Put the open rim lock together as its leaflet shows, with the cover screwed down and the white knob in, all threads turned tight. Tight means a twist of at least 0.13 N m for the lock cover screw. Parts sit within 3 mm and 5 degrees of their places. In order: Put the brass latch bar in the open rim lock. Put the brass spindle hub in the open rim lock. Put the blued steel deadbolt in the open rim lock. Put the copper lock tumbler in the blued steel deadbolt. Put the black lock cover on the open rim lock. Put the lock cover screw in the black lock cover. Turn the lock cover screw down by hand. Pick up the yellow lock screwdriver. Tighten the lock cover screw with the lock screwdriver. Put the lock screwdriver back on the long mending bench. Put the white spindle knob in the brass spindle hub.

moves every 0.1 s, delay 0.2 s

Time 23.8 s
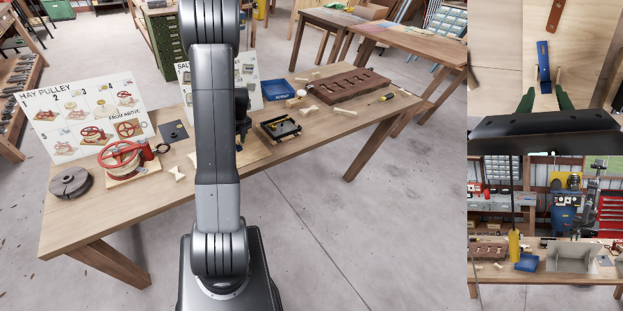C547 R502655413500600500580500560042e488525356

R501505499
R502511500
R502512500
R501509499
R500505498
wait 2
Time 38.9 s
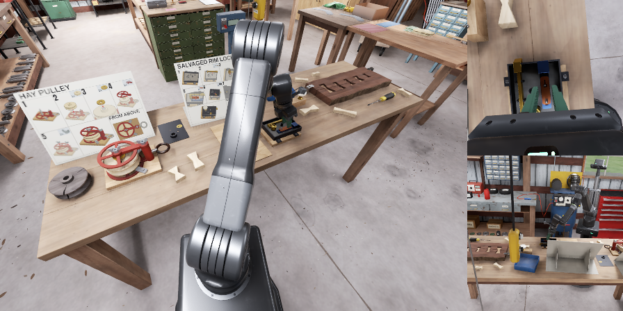C547 R561648442530594515544500410027e510539368

R462475498503498505525
R448488498505498507500
R441496498506498509500
R439498498506497509500
R439498497506497509500
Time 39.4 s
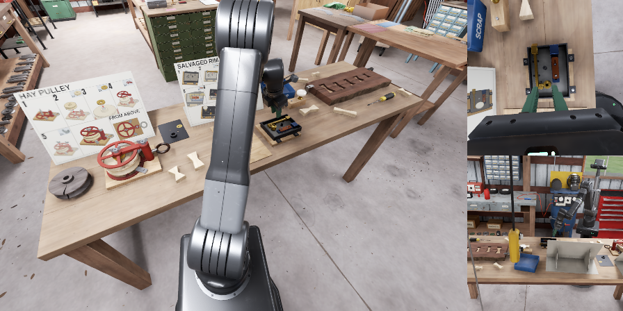C547 R543635442521595521546510412027e503528359

R439498496505498508500
R440498495504498507500
R440499494503498507500
R440499492501498506500
R441499491500498504500
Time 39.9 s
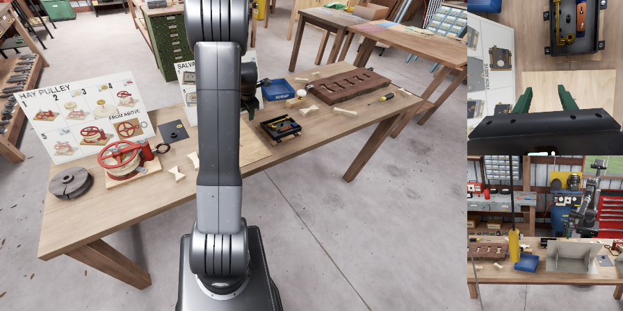C547 R510634441506595531548524416052e491522352

R442500491
R442500492499499501500
R443500494498499499500
R444501496498500496500
R444501498497500493500
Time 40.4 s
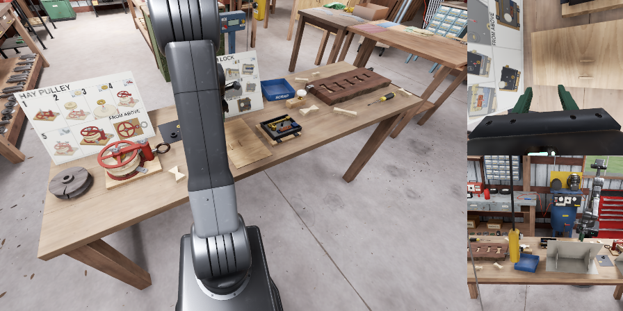C547 R478634437501595531549526417052e479520347

R444501499496500491500
R445502500496501489500
R446504500495501489500
R448510500495501490500
R451520501496501491500
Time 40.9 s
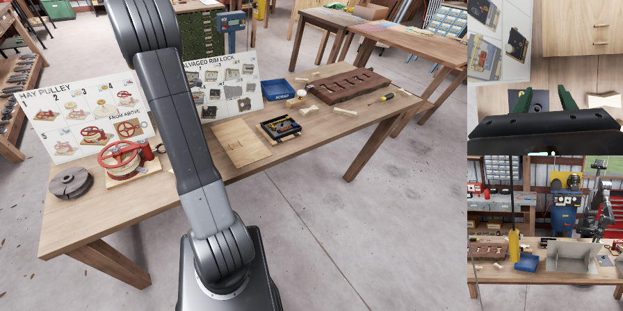C547 R448636437518596524551512415052e461526350

R460529500498500493500
R472536499499500496500
R484533499499500498500
R492525499
R497514499
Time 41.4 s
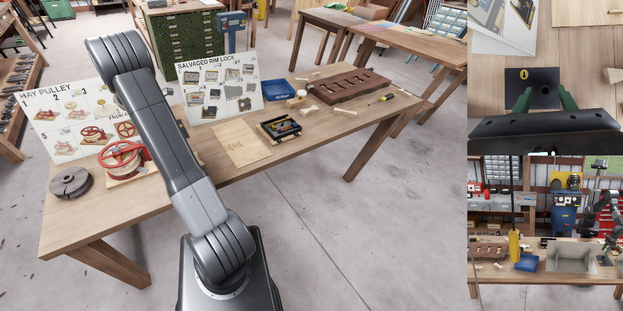C547 R426650437531593518551500414052e442541358

R499505499
hold
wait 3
R502499499
R503499499
hold
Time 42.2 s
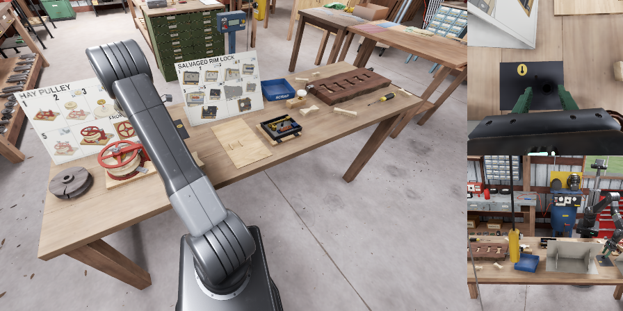C547 R424656437531593518551500414052e439546360

hold
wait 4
R503506499
R504512499
R504514499
R502512499
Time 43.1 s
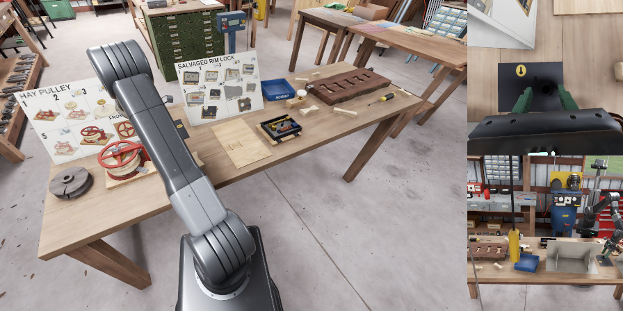C547 R425658437531593518551500414052e439546360

R501507499
hold
hold
R501499499500499500460
R501499499500499500460
R501499499500500500460
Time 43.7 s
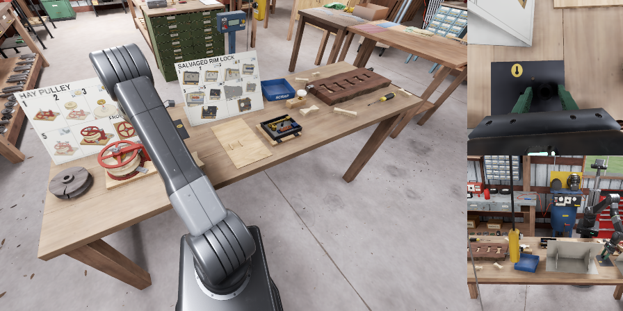C547 R426662437531593518551500414052e438548362

hold
R501499499500500501461
hold
hold
hold
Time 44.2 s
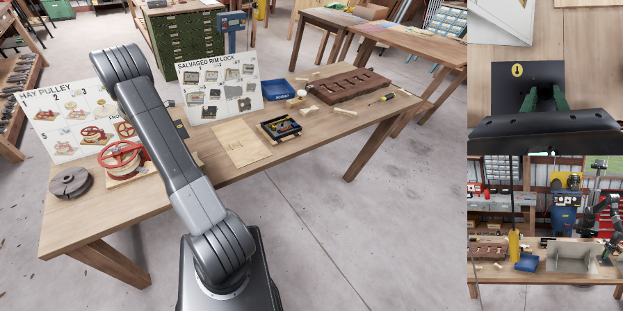C547 R426662437530594518551500414031e438548362

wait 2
R501490499
R501479499
R502465500
R504457497501501500500
R510454493501503500500
R518457488501504500500
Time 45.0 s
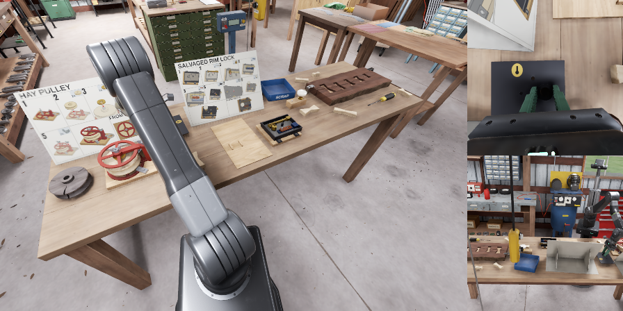C547 R426652436530594517551499414031e440544359

R529465481501506500500
R537474475500509500500
R543484470500510500500
R547492468500511500500
R551495471501513500500
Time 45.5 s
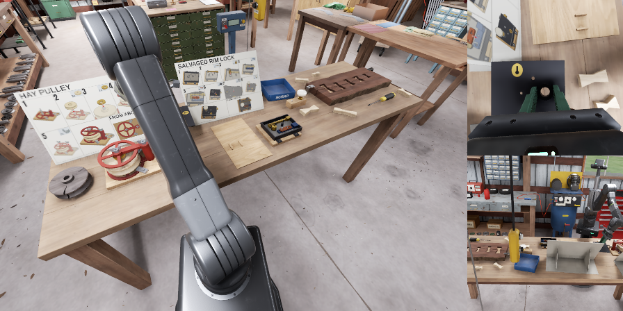C547 R440634427532594514541500409031e450530349

R553496477501515500500
R554497492500518500500
R554498506500521500500
R554499516500522499500
R553498520501522499500
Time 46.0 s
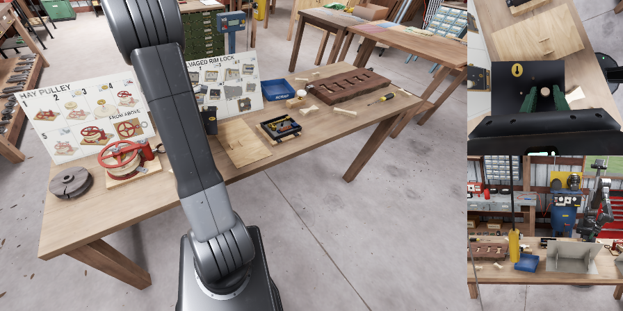C547 R468633417534594504513500401031e464521344

R553498521501523499500
R553498521501523500500
R553498520501522500500
R554498518501522499500
R554499516501522499500
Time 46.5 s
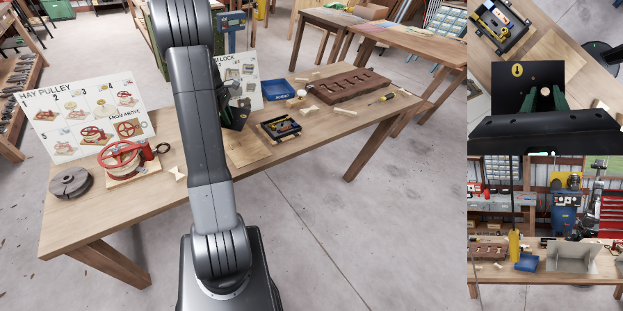C547 R497633427533594489470499405031e476526355

R554499515501522499500
R553500515501522499500
R552501516501522500500
R551505515500521500500
R548511513500520499500
